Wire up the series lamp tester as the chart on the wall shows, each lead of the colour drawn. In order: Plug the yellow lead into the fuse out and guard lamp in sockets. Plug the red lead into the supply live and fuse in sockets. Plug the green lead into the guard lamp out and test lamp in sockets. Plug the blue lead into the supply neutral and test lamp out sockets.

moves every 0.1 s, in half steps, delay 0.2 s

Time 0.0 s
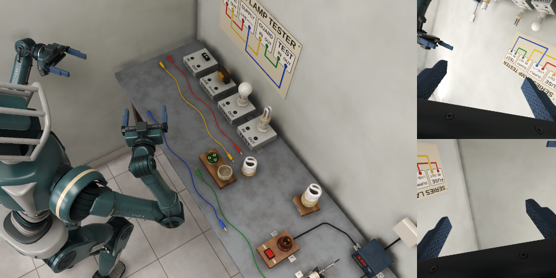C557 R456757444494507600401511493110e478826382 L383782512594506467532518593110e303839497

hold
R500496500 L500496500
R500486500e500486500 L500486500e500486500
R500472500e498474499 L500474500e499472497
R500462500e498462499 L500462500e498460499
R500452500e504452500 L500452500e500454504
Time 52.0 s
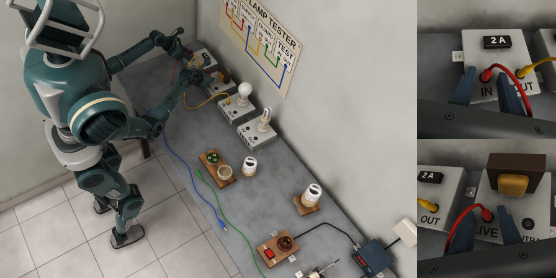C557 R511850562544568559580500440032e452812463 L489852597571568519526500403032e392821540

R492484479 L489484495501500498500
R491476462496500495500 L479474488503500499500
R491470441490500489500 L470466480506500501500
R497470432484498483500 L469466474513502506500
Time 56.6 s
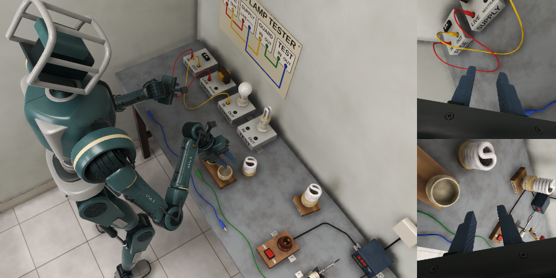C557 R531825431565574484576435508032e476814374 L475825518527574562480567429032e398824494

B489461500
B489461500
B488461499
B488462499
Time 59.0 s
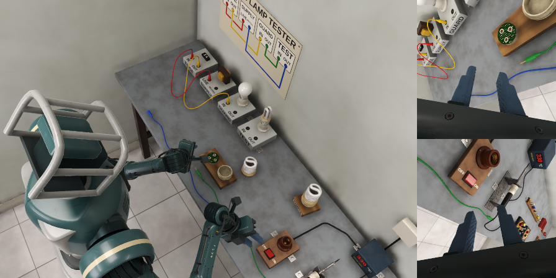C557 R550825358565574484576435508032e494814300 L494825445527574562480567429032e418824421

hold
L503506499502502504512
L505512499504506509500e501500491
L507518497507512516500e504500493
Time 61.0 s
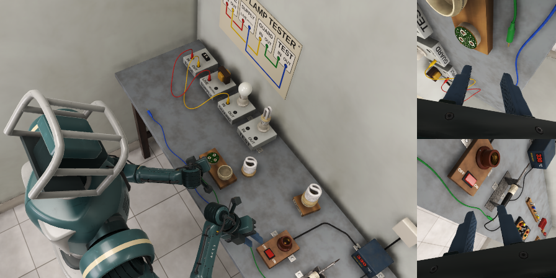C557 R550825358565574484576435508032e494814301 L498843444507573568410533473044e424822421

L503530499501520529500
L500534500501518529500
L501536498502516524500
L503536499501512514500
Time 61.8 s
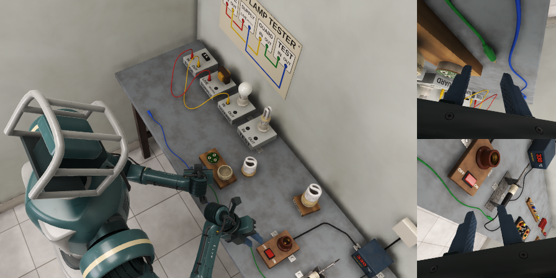C557 R550825358565574484576435508032e494814301 L499857443498573568400500497044e427820422

L500500500
L500502500500500500486
L502508501500498500500
L503516502
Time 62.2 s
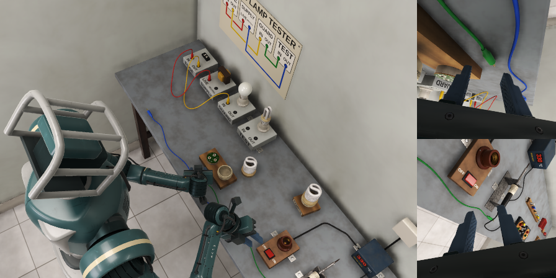C557 R550825358565574484576435508032e494814301 L499858443498573568400500497044e427821422

L505520503
L503522502
L502520501
L500518500
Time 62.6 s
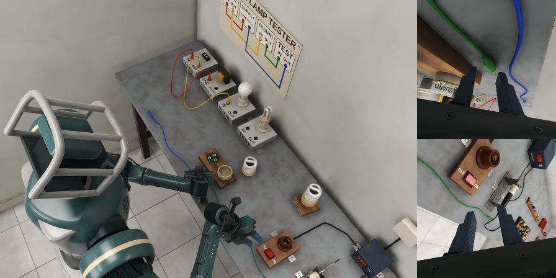C557 R550825358565574484576435508032e494814301 L499862444497573568400500496030e428820421

L500512500
L500506500
hold
L500504500500498500470
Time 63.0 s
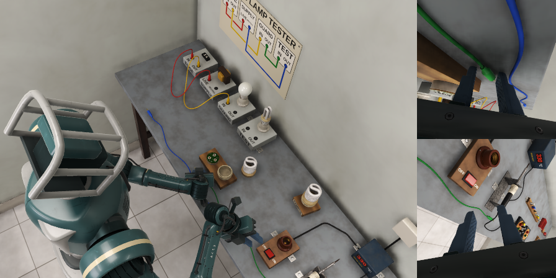C557 R550825358565574484576435508032e494814301 L499865444497573568400500496030e428820421

hold
hold
L504504500498502499500
hold
hold
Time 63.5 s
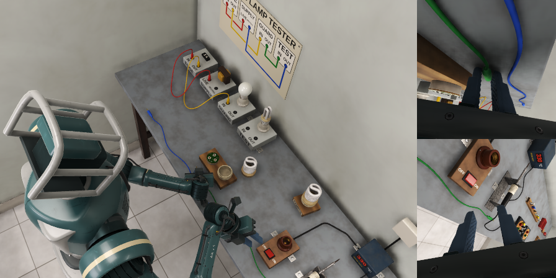C557 R550825358565574484576435508032e494814301 L499865443496573569400500495012e429820421

hold
hold
R498512511500500500510 L495490509
R495524520 L489478519
R489542533 L477472538
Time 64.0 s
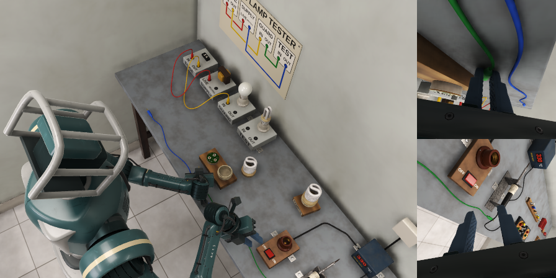C557 R550825358565574484576435508033e494814301 L499865443497573568400500496011e429820421

R487556541497498501500 L469474552
R488552535485494505500 L464482560
R493540524476490509500 L463488562500496500500
R494530515472486511500 L460492562500492500500
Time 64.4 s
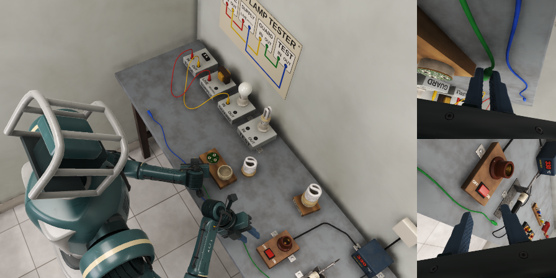C557 R547835365565574483576436510042e492817305 L494859452498573568400500496011e423822426

R494526510473486514500 L462494564502488501500
R493524508473486514500 L460498562502486501500
R495522509473486514500 L460498562500484500500
R496522507474486517500 L460500562500484500500
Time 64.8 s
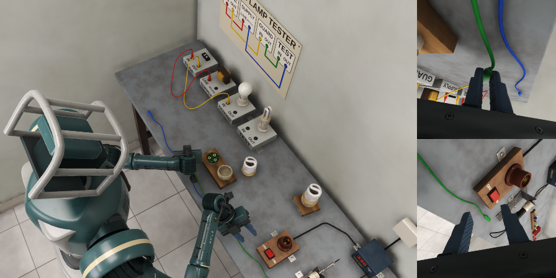C557 R546842368560575473579447530042e494816311 L486857466493573568401500489011e416823434

R495520504475486518500 L460500562499484502500
R495520504475486518500 L460500562499486502500
R495522504476486521500 L462500564500486500500
R496522502478486522500 L462502564500486500500
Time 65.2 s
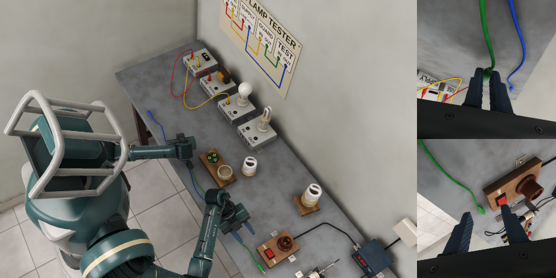C557 R545846369554576464581465548042e497815316 L477857480485573566403500478011e412822440

R495522501479486520500 L462502564500488500500
R496522502480486521500 L463500562500490500500
R496524502483488520500 L464502560500492500500
R498520499487490513500 L470502550500494500500
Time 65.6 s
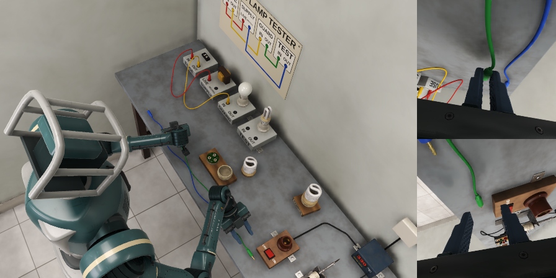C557 R544851370547577456578487560042e499813321 L468857494479573565405500469011e408821445

R498514499492494509500 L478500536
R500508500 L489500519
hold
L500500500
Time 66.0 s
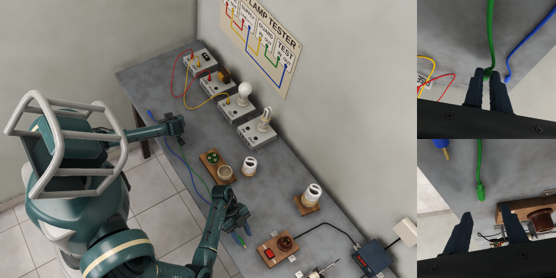C557 R544855370542577452575500566042e500812324 L463857504476573564406500465011e404819450

hold
R498502499500498500482
R495510501
R492520505500498500500
R491526507500498500500
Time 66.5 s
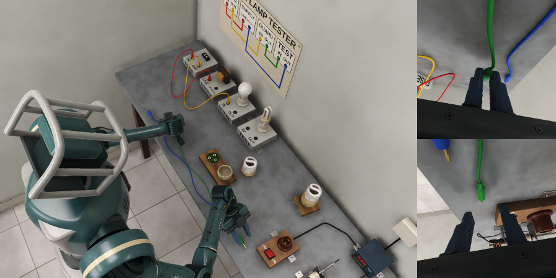C557 R544855370542577453575500566034e500812324 L462857504476573564406500465011e404819450

R495526504500498500500
R499524502
R500520500
R500512500
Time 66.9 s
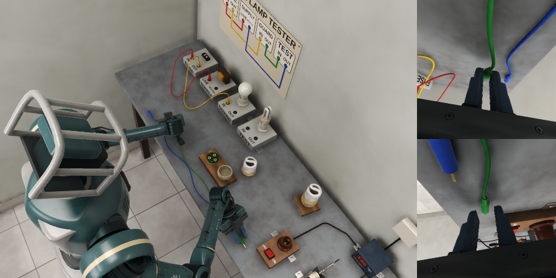C557 R542861371543577453574500567024e498813325 L462857504476573564406500465011e404819450

R499506502
hold
hold
R499502502500500500476
hold
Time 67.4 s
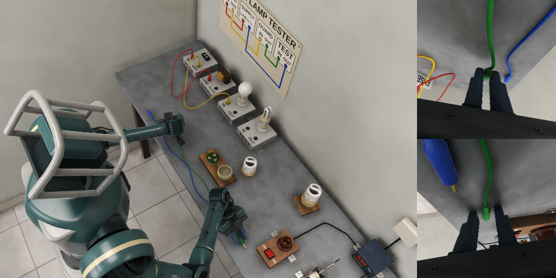C557 R542863371543577453574500567024e497814325 L462857504476573564406500465011e404819450

hold
hold
hold
hold
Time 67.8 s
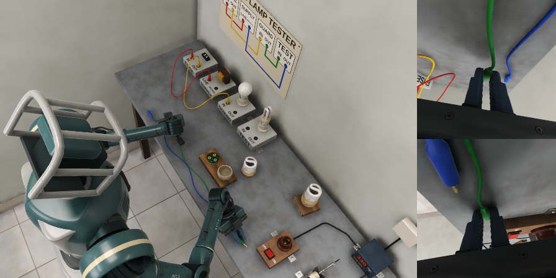C557 R542863371543577453574500567011e497814325 L462857504476573564406500465011e404819450

R502488501503500499500 L503484495
R503472499505500496500 L505466491501498498500
R503460499509504485500 L509454489506498490500e500502493
R504456500514508476500 L513450487510496480500
R506458501519508472500 L513456487512494472500
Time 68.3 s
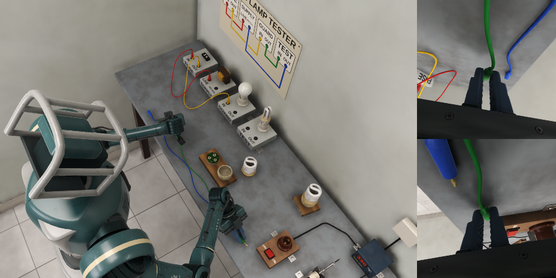C557 R542860371544577454574498567011e498814324 L463854503476573564406501465011e404819451

R506462501522506471500 L512464488512494468500
R505466503524506472500 L512470488512496465500
R504468505526506476500 L513472489510496464500
R505470503528506477500 L513474489508496463500
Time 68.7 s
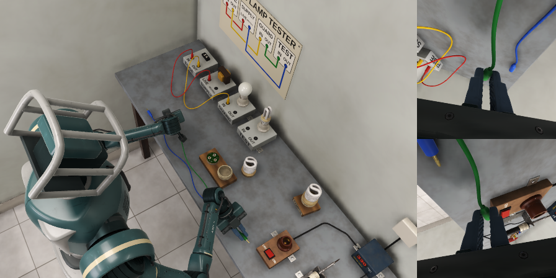C557 R543852372555574461575477562011e497814319 L466845500486571569409518463011e401820448

R505474503529504478500 L513476489505498464500
R505476503531504479500 L512480488503498464500
R504476505532504482500 L512482488499498462500
R504476505533502485500 L513482489497498463500
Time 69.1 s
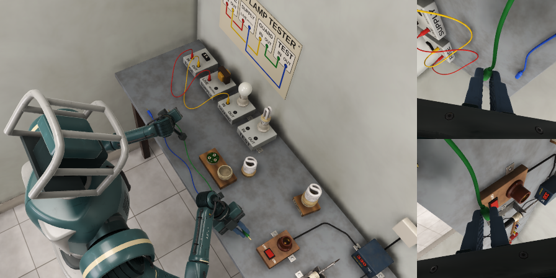C557 R544845372568569475570449550011e496815312 L469838498505567574421548462011e396822444

R501478505534502486500 L513482489495498465500
R501480505535502488500 L512482488494500464500
R501480505536500491500 L512484488491500464500
R502480504536500494500 L513484487487500464500
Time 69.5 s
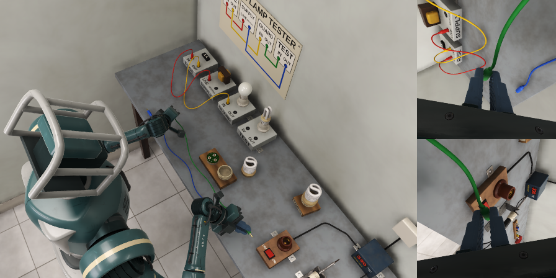C557 R545840373576565490564430533011e493816306 L472834495522564573437567460011e391824440

R501480505537500497500 L514486485486500466500
R501482505537500497500 L511486486483500466500
R501482505538500499500 L510486487482500468500e494506475
R500482504537500504500 L511486486478500471500
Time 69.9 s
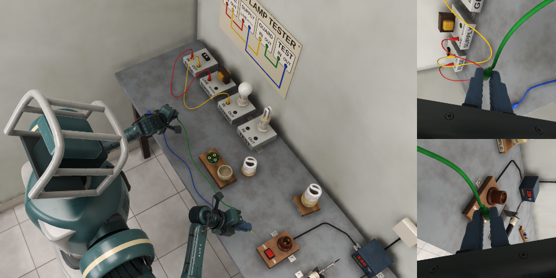C557 R545835375579561507560421512011e490816298 L475831492539562568457578453011e387825436

R500484504536498505500 L514488485475500471500
R500484504535498507500 L512488484474500473500
R499484506536498510500 L510490483473500475500
R499484506535498512500 L513488482472500476500
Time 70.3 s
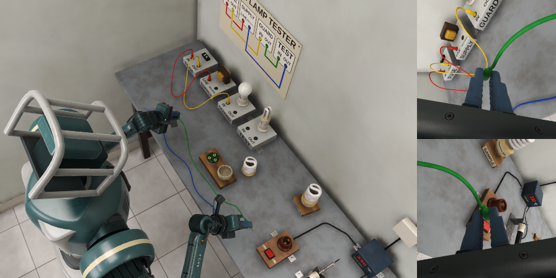C557 R545831376578558524562422489011e486816291 L477827489554561558476577441011e386826432

R498484503533498515500 L513488482471500478500
R498484503532498517500 L513488482470500480500
R498484503533498519500 L511488481467502481500
R498484503531498523500 L512488479465502484500
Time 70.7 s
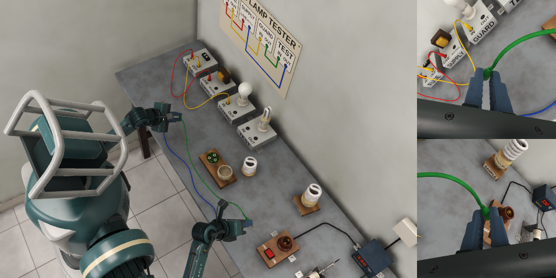C557 R545828377572557540569434471011e484814285 L480825485565561545489566425011e386826429

R498484503528498524500 L513490478464500486500e524502491
R497484505528498524500 L513490478466500487500e527502490
R496484502527498525500 L512490477465500488500
R496482502526498527500 L513488475464500490500
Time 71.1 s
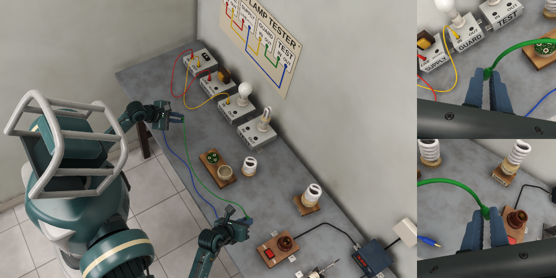C557 R544824378562557554579454459011e483812280 L483822481573562529497545411011e390827428

R496482502523498528500 L516488473465500493500
R496482502520498528500 L517488471465500496500
R496482502519498527500 L515488472467500497500
R499486502513498522500 L512492477475502499500
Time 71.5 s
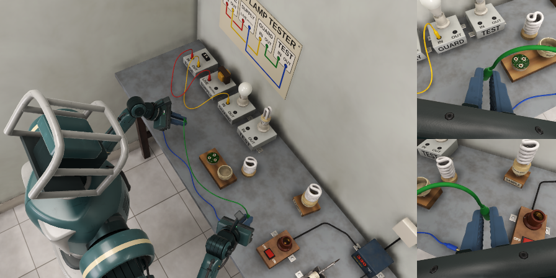C557 R543821378549557566586480453011e485809276 L485820475578562513500520402011e396827428

R500490500508498514500 L509496482484502500500
R500494500505500508500 L505496491491500499500
L502498497
hold
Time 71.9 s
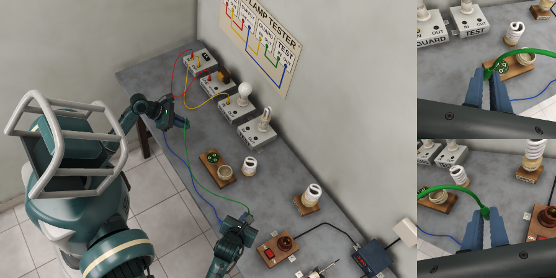C557 R543817379539557572588499453011e488806275 L488818470579562500499501400011e401827428

hold
hold
hold
hold
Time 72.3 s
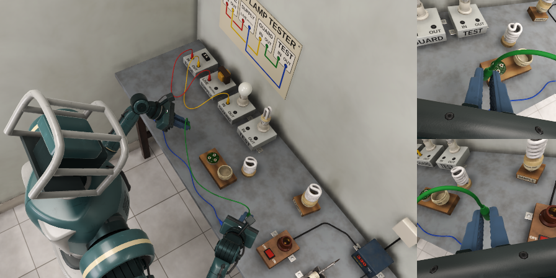C557 R543817379539557573588500453011e488806275 L488818470579561499500500400011e401827428

B500501500
B502504500
B505509500
B508515500
B511520501
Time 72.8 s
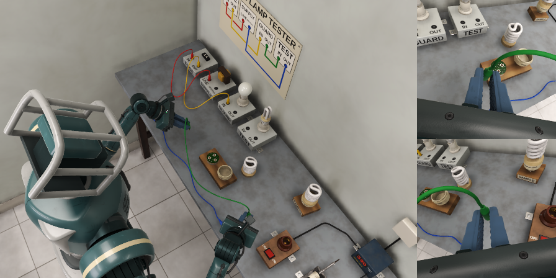C557 R543817379539557573588500453011e487806275 L488818470579561500500500400011e401827428

B513525501
B515529500
B517532500
B518533501
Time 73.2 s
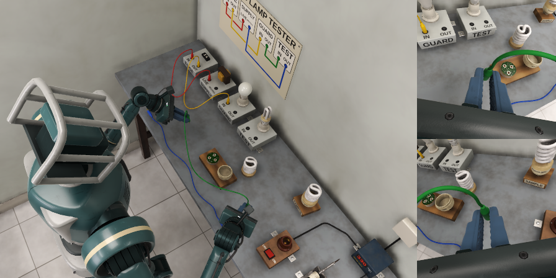C557 R542817389538557573588500453011e487806285 L488818480579561500500500400011e401827438

B519535501
B519536500
B519535500
B518533501
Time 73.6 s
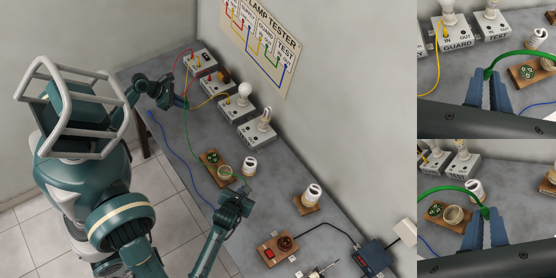C557 R542817406538557573588500453011e486806302 L487818496579562500500500400011e400827454

B517531501
B515528501
B513524500
B510520500
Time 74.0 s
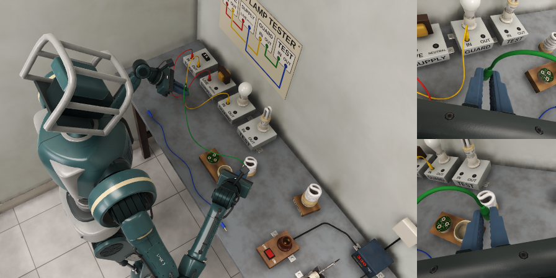C557 R541817423538557573588500453011e486806319 L486818513579561500500500400011e399827471

B507515500
B505509500
hold
hold
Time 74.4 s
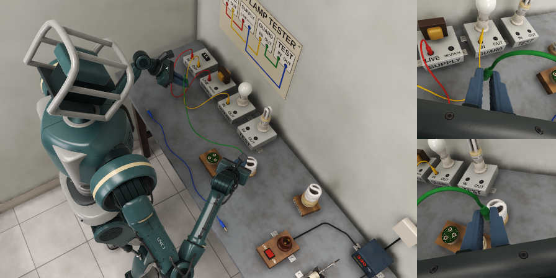C557 R540817432538557573588500453011e485806329 L485818523579561500500500400011e398827481

hold
hold
hold
hold
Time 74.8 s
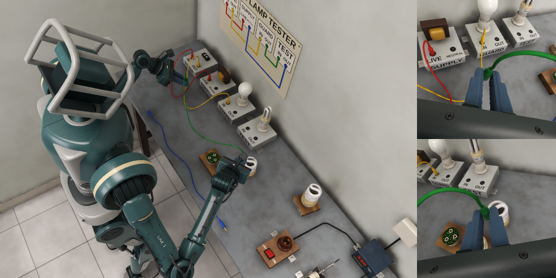C557 R540817434538557573588500453011e485806330 L485818524579561500500500400011e398827482

hold
R501502514 L512502496
R501506533 L527506490
R502512555 L545510483
